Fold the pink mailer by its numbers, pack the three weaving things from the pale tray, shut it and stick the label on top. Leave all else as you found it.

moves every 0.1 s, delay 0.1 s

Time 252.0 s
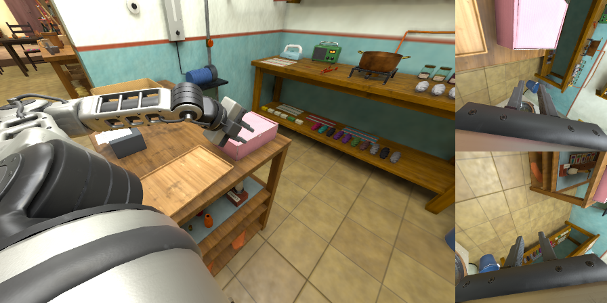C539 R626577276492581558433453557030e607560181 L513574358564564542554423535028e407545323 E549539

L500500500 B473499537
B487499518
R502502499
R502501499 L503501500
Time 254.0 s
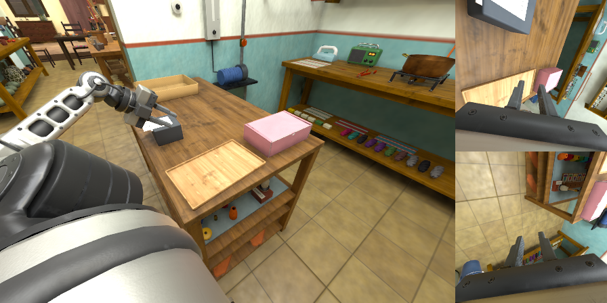C539 R626576276492581558433453557030e607559181 L449574382565564541554423535028e395560293 E549539

L452506518e502496511
L456510517e503497513
L460513516
L462515515
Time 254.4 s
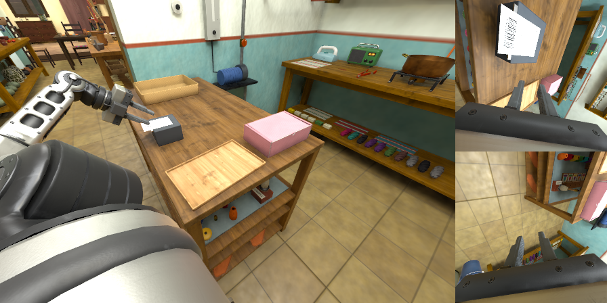C539 R626577276492581558433453557030e607560181 L430576389566564540554423533028e396559298 E549539

L463515514
L463516514
L466515513
L478509508
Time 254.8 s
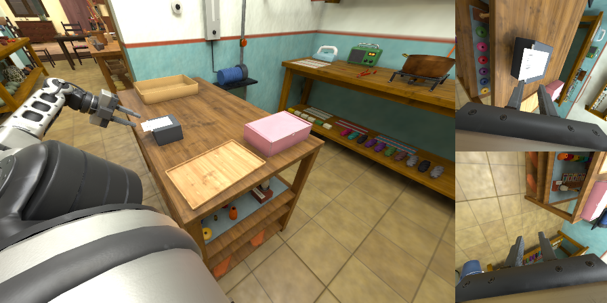C539 R626576276492581558433453557030e607559181 L412583396566564540554423533028e398556306 E549539

L492503503
hold
hold
hold
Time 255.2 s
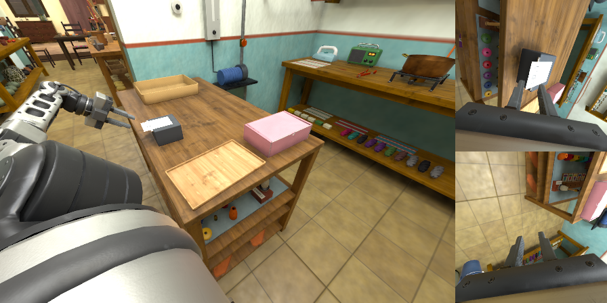C539 R626576276492581558433453557030e607559181 L406585398565564541555423533028e400554310 E549539

hold
L507508505
L514516511
L517518513e507507509
L515515511e507507508
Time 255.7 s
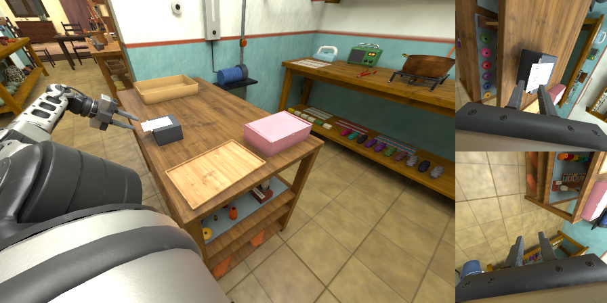C539 R626576276492581558433453557030e607559181 L409589400565564541555423534028e401555311 E549539

L511508508e505504506
L507501505
L504495502
L502492501500500500472
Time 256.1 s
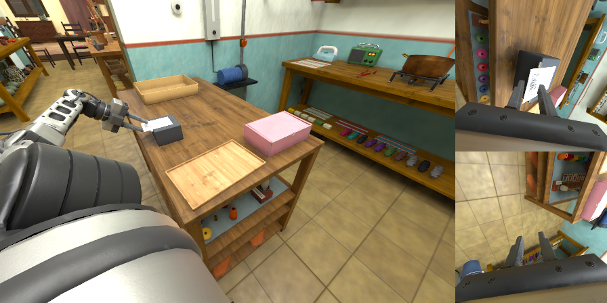C539 R626577276492581558433453557030e607560181 L414593404565564541554423534028e403557314 E549539

L500493500
hold
hold
hold
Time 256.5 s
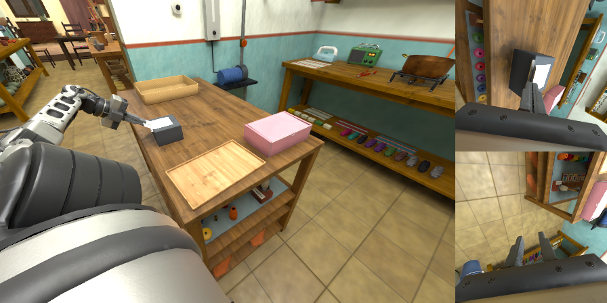C539 R626577276492581558433453557030e607560182 L415589404566563541554423533000e403556314 E549539

hold
L500504500
L501497501
L503488502
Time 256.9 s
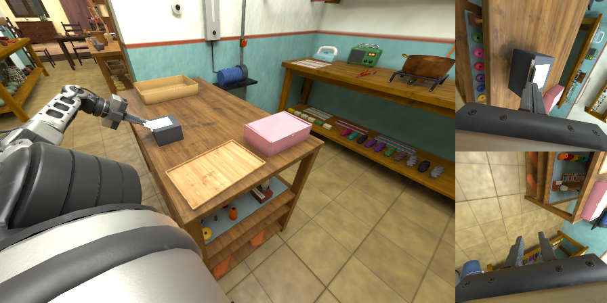C539 R626577276492581558433453557030e607560182 L415589404566563541554422533000e403556314 E549539

L506479503
L508475505
L509473506
L510470506
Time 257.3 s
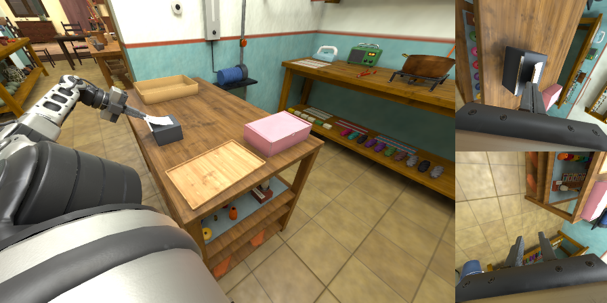C539 R626577276492581558433453557030e607560181 L417582405565564541554423534000e402553314 E549539

L511469507e504491509
L515471507e504493508
L532480504e501500502
L549490501500500499500
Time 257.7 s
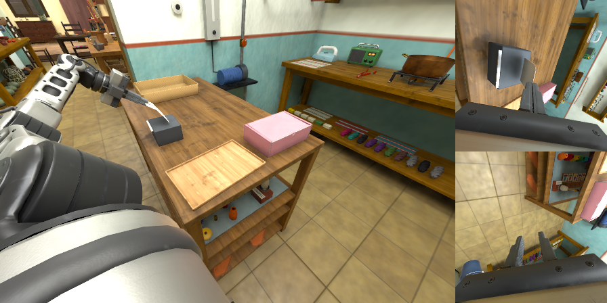C539 R626577276492581558433453557030e607559181 L422569408565564541554423534000e404549317 E549539

L556495499501500498500
L557496499
L558496499501500498500
L559495499501500498500e504498506
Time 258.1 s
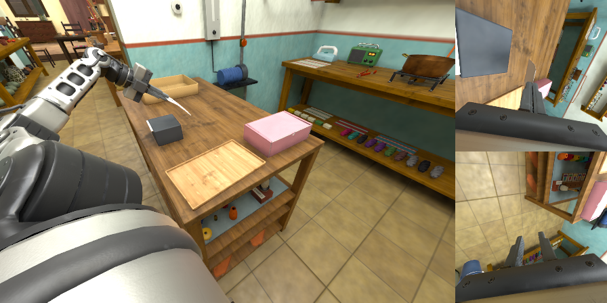C539 R626576276492581558433453557030e607559181 L445565408566563541553422533000e403550316 E549539

L558495499501500498500e506496509
L558495499e508492512
L557496499501500499500
L557497499501499498500
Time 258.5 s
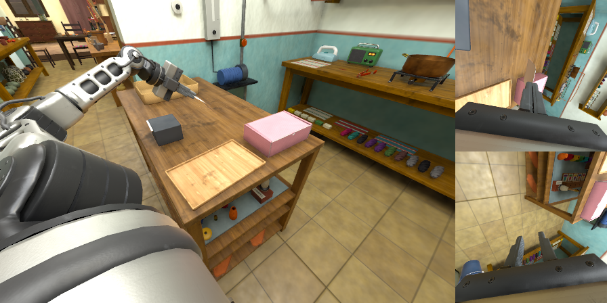C539 R626576276492581558433453557030e607559181 L470563408567561542552421532000e406547321 E549539

L558499499
L558500499501500499500
L557502499501500499500
L557503499501500498500
